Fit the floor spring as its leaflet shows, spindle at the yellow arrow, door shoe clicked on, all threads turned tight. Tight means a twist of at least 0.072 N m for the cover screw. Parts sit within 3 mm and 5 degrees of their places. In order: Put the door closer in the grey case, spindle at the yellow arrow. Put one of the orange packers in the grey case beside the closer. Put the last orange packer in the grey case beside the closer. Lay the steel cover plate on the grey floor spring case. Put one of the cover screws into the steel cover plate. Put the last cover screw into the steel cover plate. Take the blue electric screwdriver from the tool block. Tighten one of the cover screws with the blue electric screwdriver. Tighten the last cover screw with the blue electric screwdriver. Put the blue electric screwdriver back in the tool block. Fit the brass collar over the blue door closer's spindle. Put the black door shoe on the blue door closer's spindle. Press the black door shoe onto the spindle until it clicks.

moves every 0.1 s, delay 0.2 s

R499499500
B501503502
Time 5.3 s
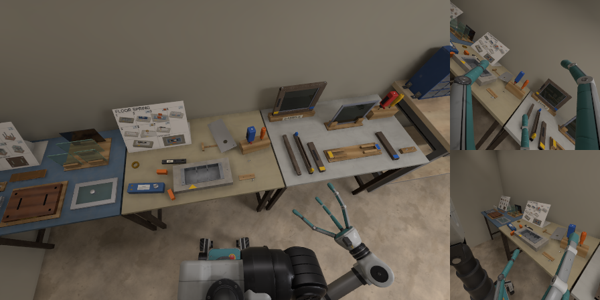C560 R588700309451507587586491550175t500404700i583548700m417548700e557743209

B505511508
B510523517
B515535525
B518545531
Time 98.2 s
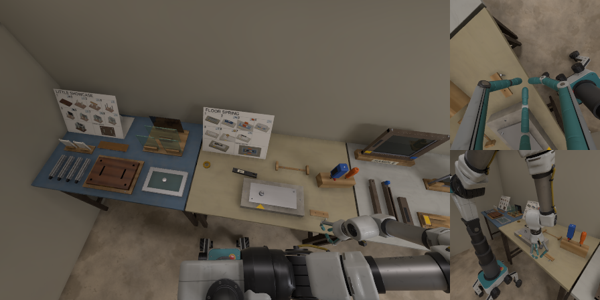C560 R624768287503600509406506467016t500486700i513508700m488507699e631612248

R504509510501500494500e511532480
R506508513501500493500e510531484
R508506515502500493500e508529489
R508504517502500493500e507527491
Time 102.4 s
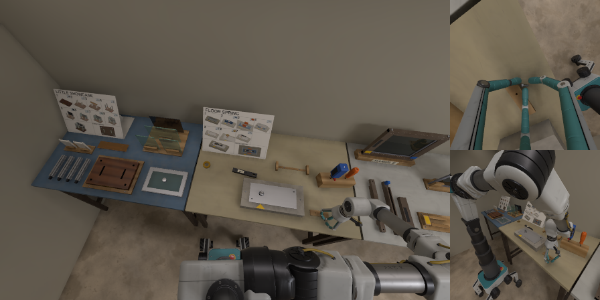C560 R636787304500600500406500465019t500484700i514508700m487508699e641648243

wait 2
Ri501501500
Rt500503500i497499500m502498500
Rt500505500i496498500m504497500
Rt500505500i496497500m504497500
Rt500505500i496497500m504497500
Rt500505500i496497500m504497500
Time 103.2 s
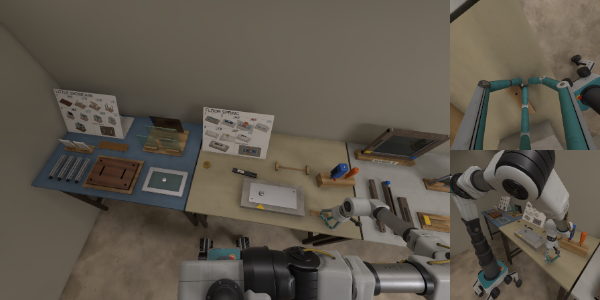C560 R636787304500600500406500465013t500487700i511507700m489507700e641649243

Rt500500499i495498500m500499500
Rt500499500i495498500
R499500499t500502499i499500499m502498499
Rt500504499i499500499m504498499
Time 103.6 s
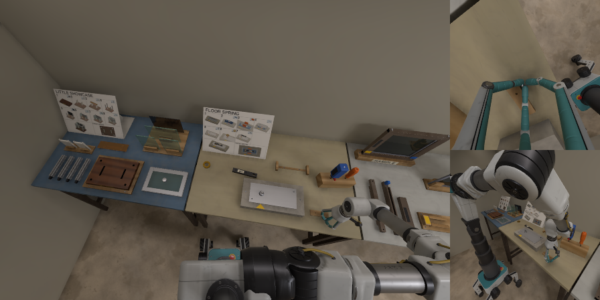C560 R636787304500600500406500465005t500491700i506503700m491506700e641649243

hold
hold
Rt500502500
R499499500
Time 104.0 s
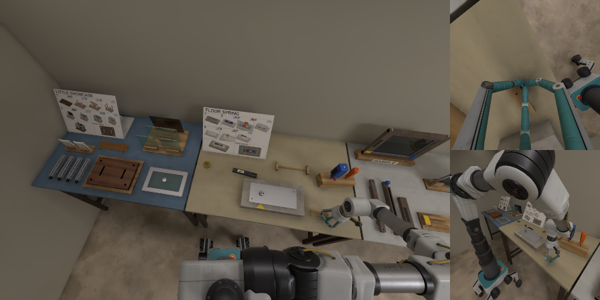C560 R637787304500600500406500465003t500492699i504503699m492506700e641649243

Rm503497499
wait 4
R498500498
R498500496
R498500494
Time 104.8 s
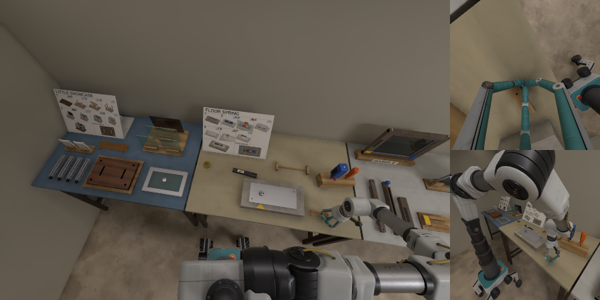C560 R637787304500600500406500465003t500492700i504503699m492506700e641649243

R498499492
R498499491
R498499493
R498499495
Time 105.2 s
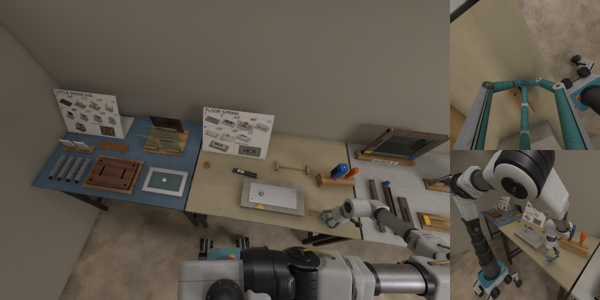C560 R636787302500600500406500465002t500492699i504503699m491504699e641648242

hold
hold
hold
hold
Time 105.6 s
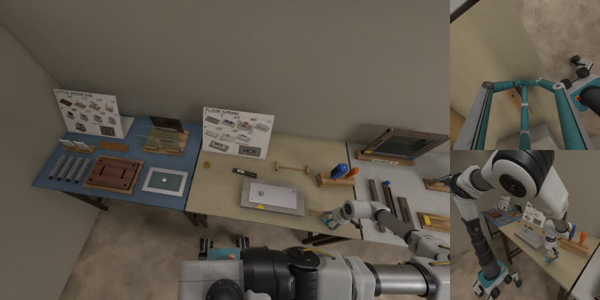C560 R636787301500600500406500465002t500492699i504503699m492504699e641647242

hold
R499500499500496500500
R499500498500492500500
R499500498500487500500
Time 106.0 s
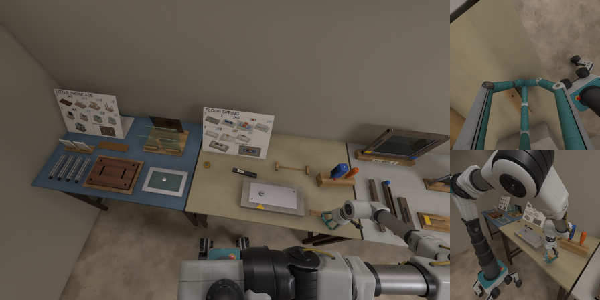C560 R636787301500600500407500465002t500492699i504503699m492504699e641647242

R498499497500483500500
R498499497500481500500
R498499497500480500500
R498499497500480500500
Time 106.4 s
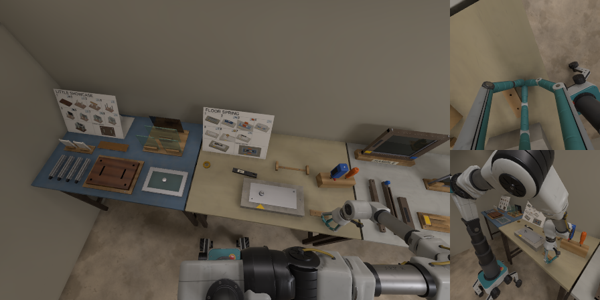C560 R636787301500600500414500449001t500493699i504503699m493503699e641647242

R498499497500480500500
R498499497500480500500
R498499497500480500500
R498499497500480500500
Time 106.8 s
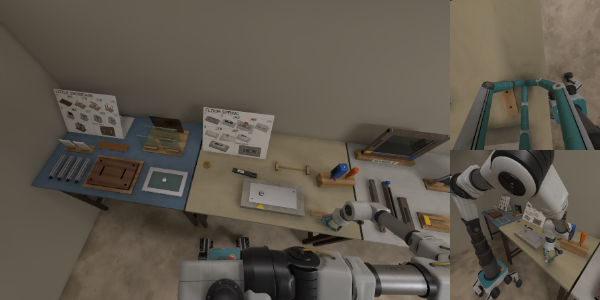C560 R636787300500600500428500430001t500493699i504503699m493503699e641646242

R498499497500480500500
R498499497500479500500
R498499497500479500500
R498499497500480500500i499499500
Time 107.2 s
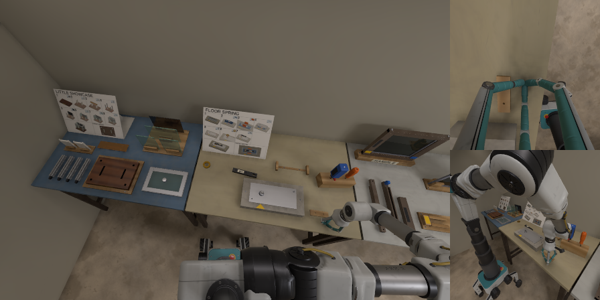C560 R636787299500600500444500417001t500493699i504503699m493503699e640646241

R499499497500480500500
R499499497500482500500
R499499497500483500500
R498499497500487500500
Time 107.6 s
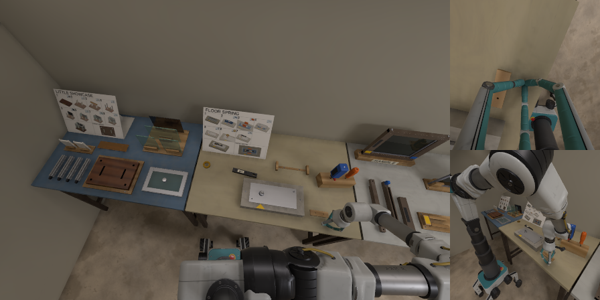C560 R635787299500600500465500406001t500493699i505503699m493503699e640645241

R498499498500491500500
R498499498500495500500
R499499499
hold
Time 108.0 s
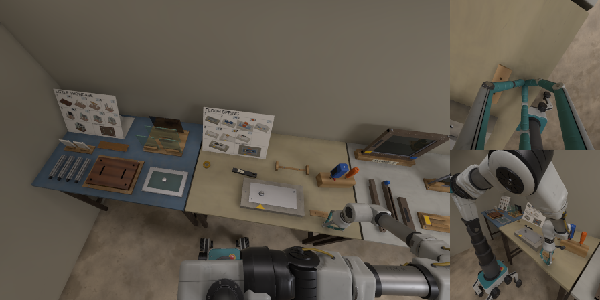C560 R635787298500600500479500402001t500493699i505503699m493503699e640645241

hold
hold
hold
Rt500499500i501500500m500501500
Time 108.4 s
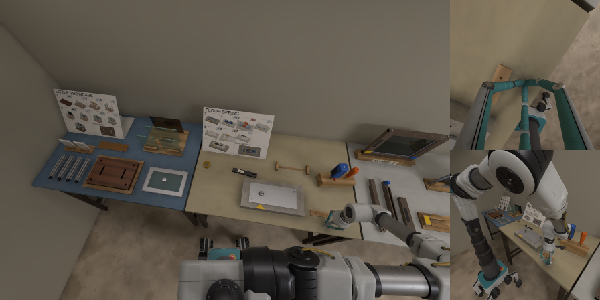C560 R635787298500600500480500402001t500493699i504503699m493503699e640645241

Rt500496500i505502500m497503500
Rt500493500i508504500m495504500
hold
Rt500496500
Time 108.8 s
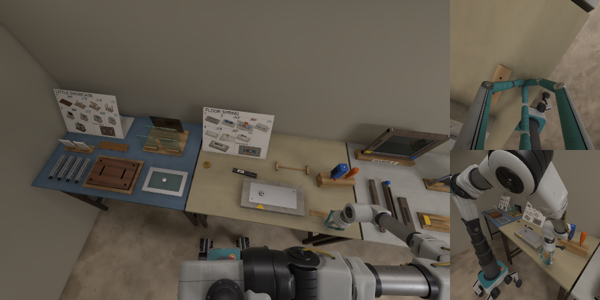C560 R635787298500600500480500402009t500489699i509505699m490506699e640645241

Rt500497500
Rt500499500
hold
Rt500503499i497498499m503498499
Rt500507498i491495497m509495497
Rt500510497i487492495m513492495
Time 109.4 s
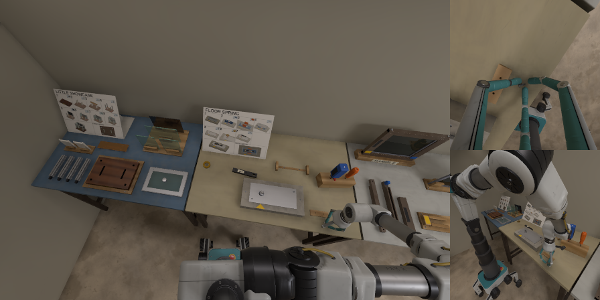C560 R635787298500600500480500402016t500485699i512507699m488507699e640645241

Rt500498502i504502502m496502502
Rt500494502
hold
hold
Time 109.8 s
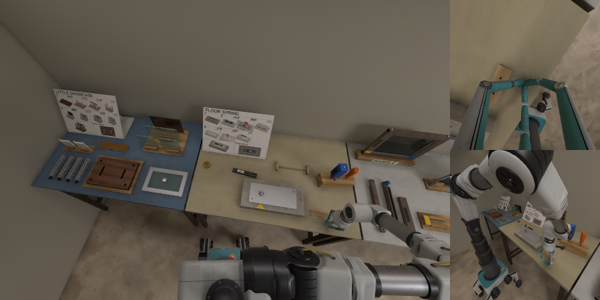C560 R635787298500600500480500402010t500488699i510505699m490505699e640645241

R498496499i502502500m498501500
R498492499500502500500m498501500e500501494
R498490500500509500500i501501500e500500494
R498491501500516500500e500499495
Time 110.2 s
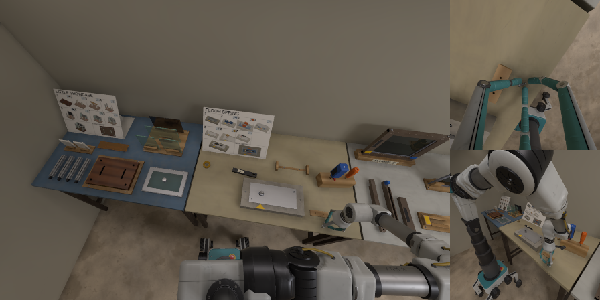C560 R635786298500600500480500402016t500486699i513508699m487507700e640645240

R498493501500520500500
R498495502500522500500i499500500
R497496502500523500500m501500500
R497496501500524500500
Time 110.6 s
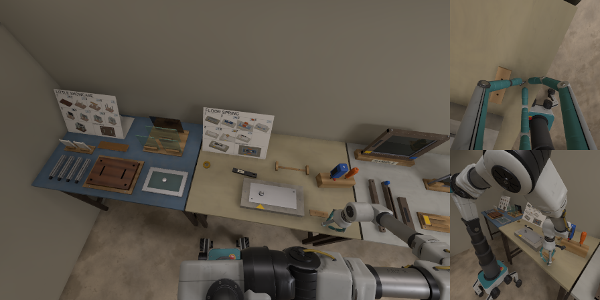C560 R635784298500600500461500408017t500486699i513508699m487507700e640644239

R497496501500524500500
R498496501500523500500
R498497501500523500500
R498498501500523499500
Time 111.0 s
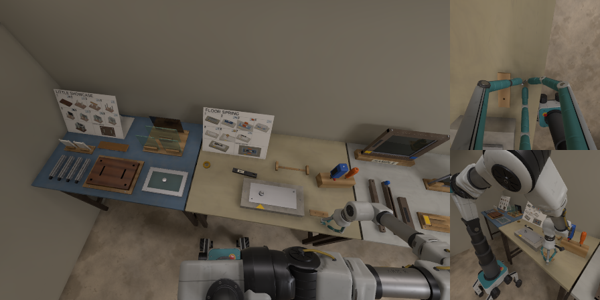C560 R635784299500600500440500420016t500486699i512508699m488507699e640644239

R497498501500523499500
R497498501500523500500
R497499501500523500500
R498499501500523500500
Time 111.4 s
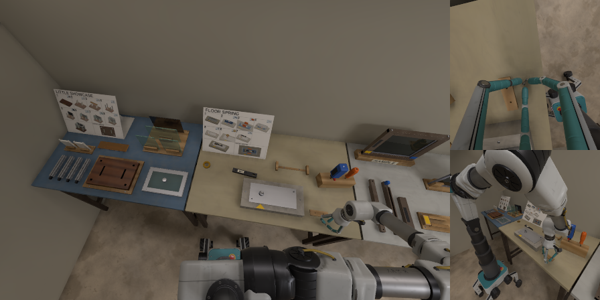C560 R634783300500600500419500441016t500486699i512508699m488507699e640644240

R498500501500523500500
R498499502500523500500
R497500502500523500500
R497500501500523500500
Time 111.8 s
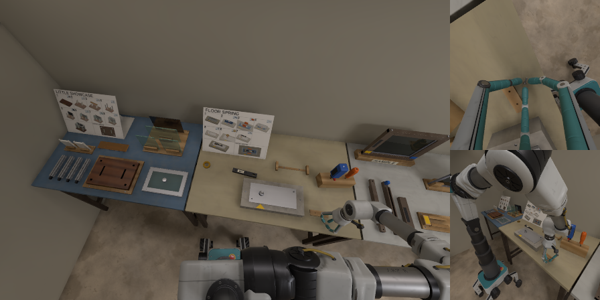C560 R634784300500600500406500465016t500486699i512508699m488507699e640644240

R497500501500521500500
R498500500500519500500
R498500500500515500500
R498500500500511500500
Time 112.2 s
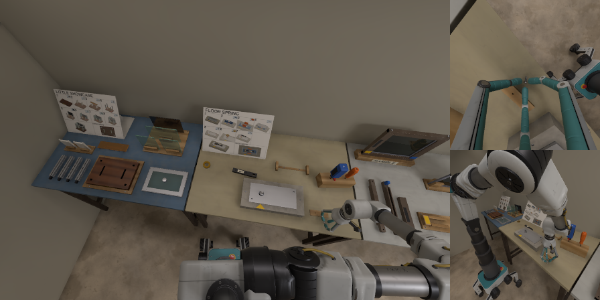C560 R634784301500600500401500489016t500486699i512508699m488507699e640645241

hold
hold
hold
hold
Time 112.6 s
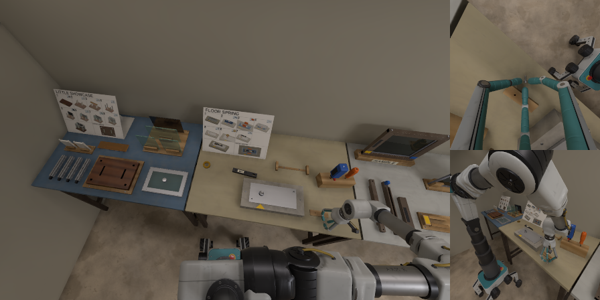C560 R634784301500600500400500499016t500486699i512508699m488507699e640645241

hold
R499501499500498499500
R499503499500496499500
R498506499500496500500
R498507500500497500500
R498506500
R499505500
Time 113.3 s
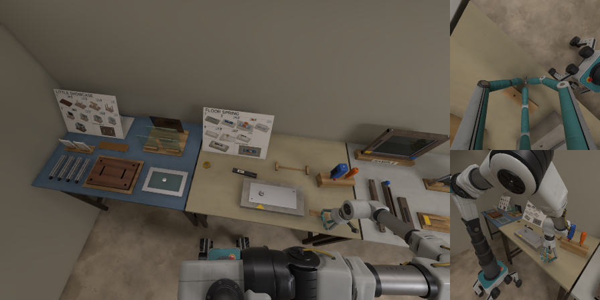C560 R634786301500600500400500495016t500486699i512508699m488507699e641646242

hold
hold
Rm499500500
Ri500499500
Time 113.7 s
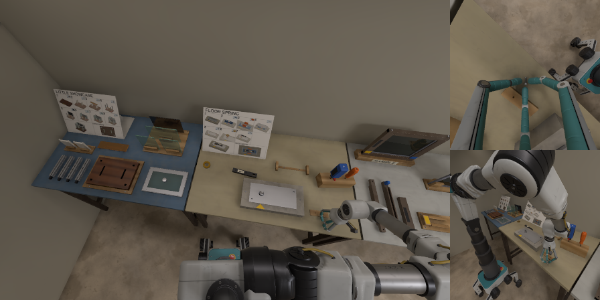C560 R634787301500600500400500495016t500486699i512508699m488507699e641647243

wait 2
Rt500504500i497497500m503498500
hold
Rt500504500i496498500m504498500
Rt500504500i496498500m503498500
Rt500504500m503498500
Rt500504500i496498500m503498500
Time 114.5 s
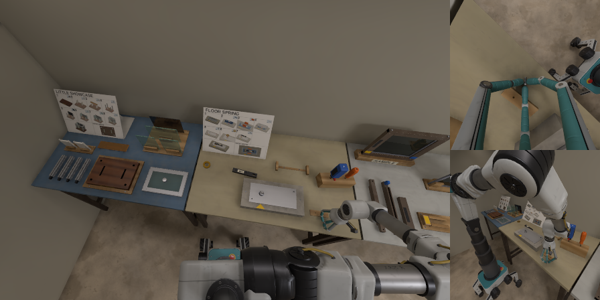C560 R634788301500600500400500495009t500490699i509505699m490506699e641647243

Rt500499500i500499500m500499500
Rt500501499i498499499m502499499
hold
hold
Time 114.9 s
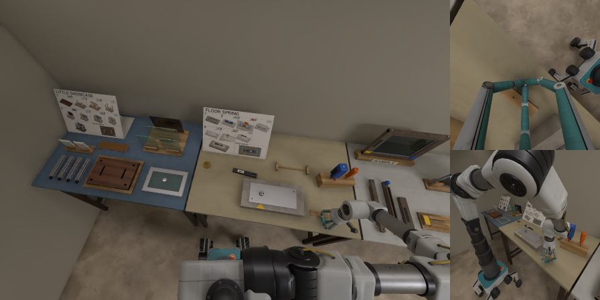C560 R634787301500600500400500495005t500492699i507504699m492505699e641647243

hold
R499497499
R499494499
R499490499
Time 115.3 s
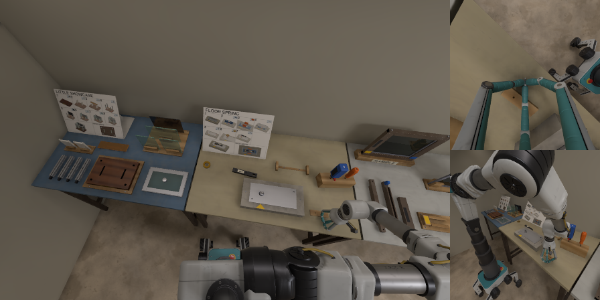C560 R634787301500600500400500495004t500492699i507504699m492505699e641647243

R497486500500499500500
R491479502499496502500
R483474505497492503500
R470470510495486506500
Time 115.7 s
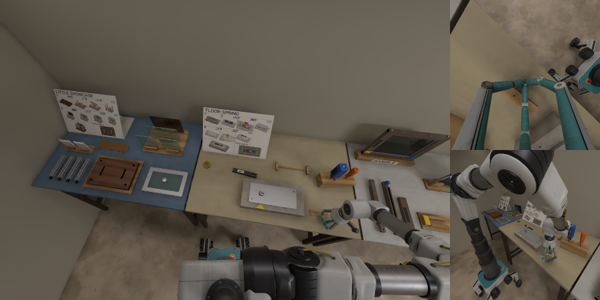C560 R633784301500600499400500493004t500492699i507504699m492505699e640645241

R459471514494481508500
R449473518493476511500
R444476520492473512500
R443480521492471514500m502498499
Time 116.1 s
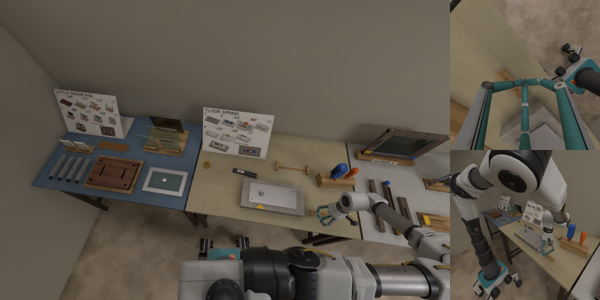C560 R621775305492599493404491475004t500492699i507504699m492505699e640646242

R443483520493470516500
R446486520494470518500
R447488519495470519500
R448491518496471520500
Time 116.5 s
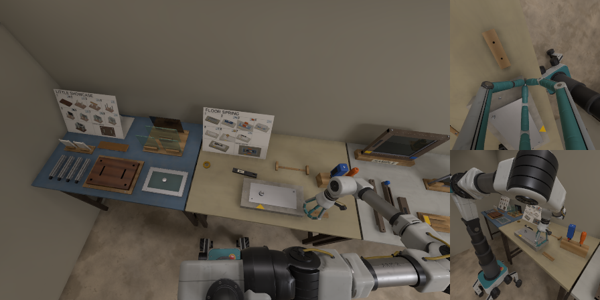C560 R602769311480596480421472446004t500492699i507504699m492504699e641657251

R448492518497471520500
R448493518498472522500m502499500
R449494518499473522500e486535539
R448495518500474523500
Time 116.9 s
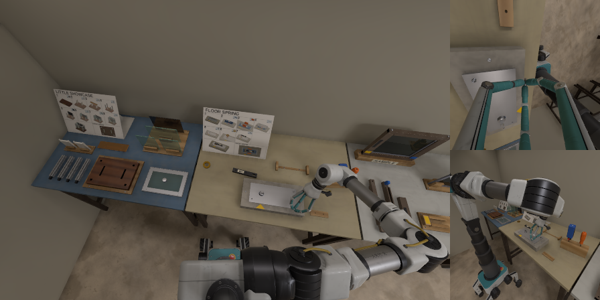C560 R587766316469590469447456427004t500492699i507504699m492504699e639667260

R447496519501474524500
R445498519502475525500t500501500
R443500519502476526500
R440502519503478526500
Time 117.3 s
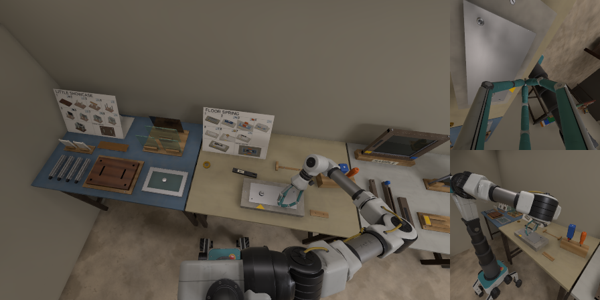C560 R567764323456578456490446416004t500492699i507504699m492504699e632681276

R439504520504480526500
R441508519504483523500
R447512517504486519500m503499499
R459514512503490514500
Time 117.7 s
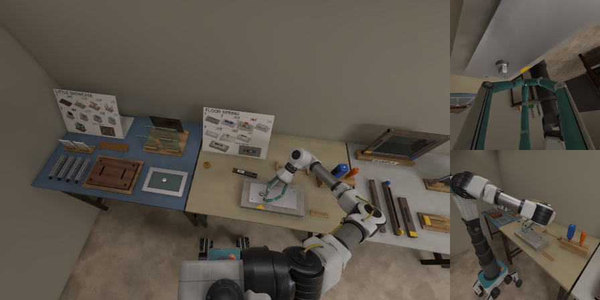C560 R547764329447565446526452416004t500492699i507504699m492504699e621694289

R472514508502494510500
R485512503501497506500
R493509501501498503500
R497505500
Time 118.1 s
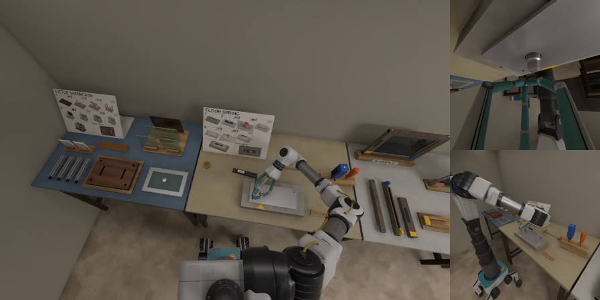C560 R536769332443559442540458418004t500492699i507504699m492505699e613702295

hold
hold
hold
Rm502498499
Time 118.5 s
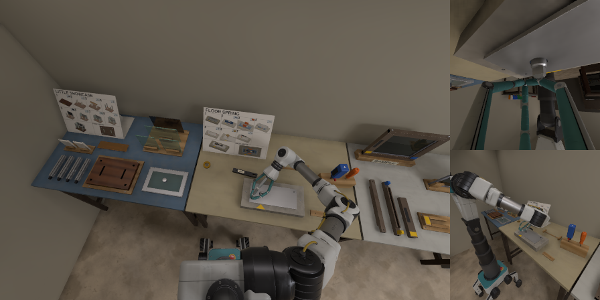C560 R535770332443559442541459418004t500492699i507504699m492505699e612703296

hold
hold
R500500499
R500502498
R500504498
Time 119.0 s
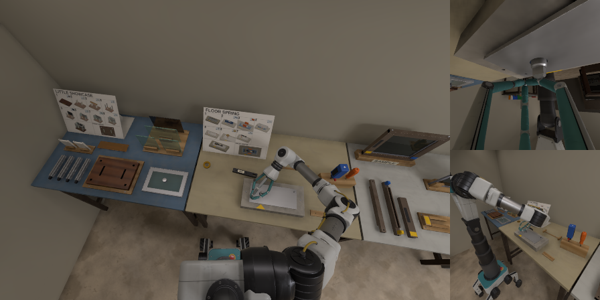C560 R535770332443559442541459418004t500492699i507504699m492504699e612703296

R500505498
R500505499
R500504499
hold
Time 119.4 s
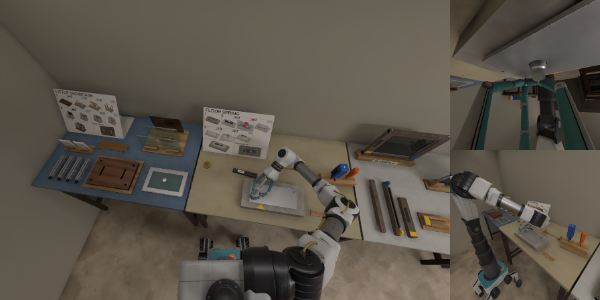C560 R536772332443559442541459418004t500492699i507504699m492504699e612703296

Rm503499499
hold
hold
R499498499
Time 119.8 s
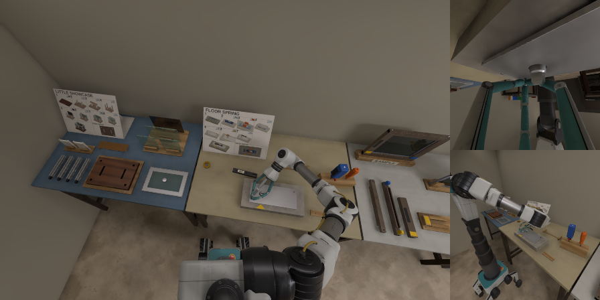C560 R536773332443559442541459418004t500492699i507504699m492504699e612704296

R499496499
R499494499
R499493499
R499494499
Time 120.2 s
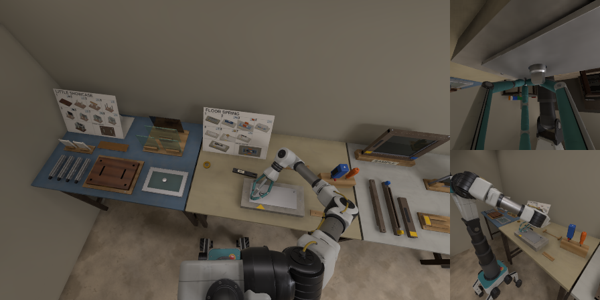C560 R536773332443559442541459418004t500492699i507504699m492504699e612704296

hold
R499497499
hold
hold
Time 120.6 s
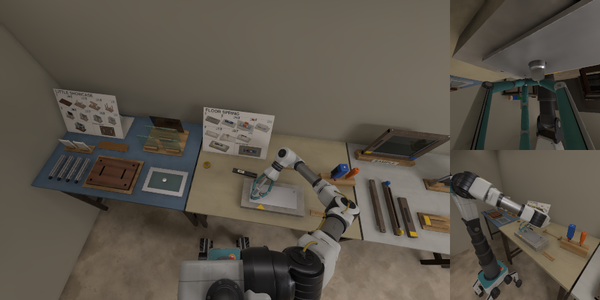C560 R536771332443559442541459418004t500492699i507504699m492504699e612703296

hold
hold
Rm502499499
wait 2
R499500499502499501500i499500500
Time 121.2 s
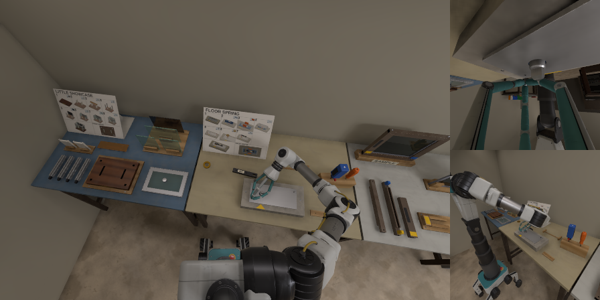C560 R536771332443559442541459418004t500492699i507504699m492504699e612703296

R499501499503498503500
R499502498503497503500
R498503498503497503500
R498503498
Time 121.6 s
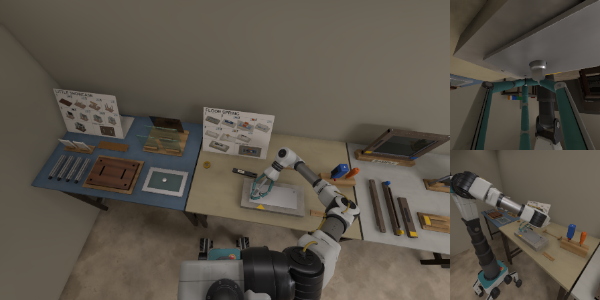C560 R536771332443559443543462418004t500492699i508504699m492504699e612703295

R499503499
R499501499501499501500i498499499
hold
hold
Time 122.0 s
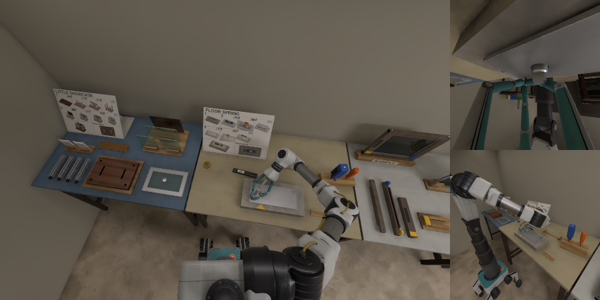C560 R536772332443559443545464418004t500492699i508504699m492504699e612704295

R499499499
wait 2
R499500499
R499501499
hold
R499501499
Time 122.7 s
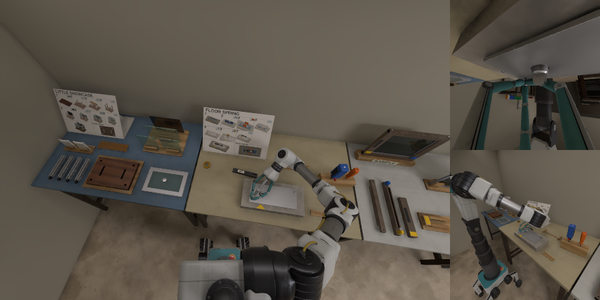C560 R536773332443559443546465418004t500492699i507504699m492504699e612704295

hold
hold
hold
R501499500
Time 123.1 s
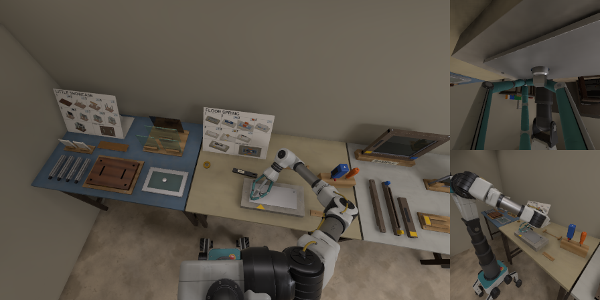C560 R535773332443559443546465419004t500492699i507504699m492504699e611704295

R502499501
R503499501i499500500
R502499501
hold
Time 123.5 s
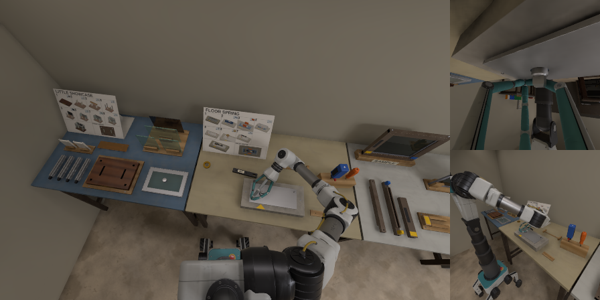C560 R536774332443559442546465419004t500492699i507504699m492505699e611704296

Ri499499500
hold
hold
Rt500500499m499500500
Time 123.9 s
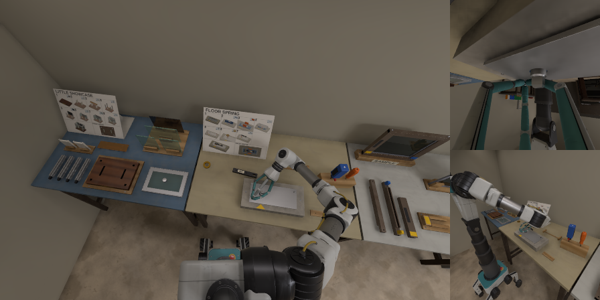C560 R537774333443559442546465419003t500492699i507504699m493504699e611704296

Rt500499500i501500500m498501501
Rt500498500i502501500
Rt500498500m497502500
Rt500497500i503502500m497502500
Rt500497500i504502500m497502500
Rm499501500
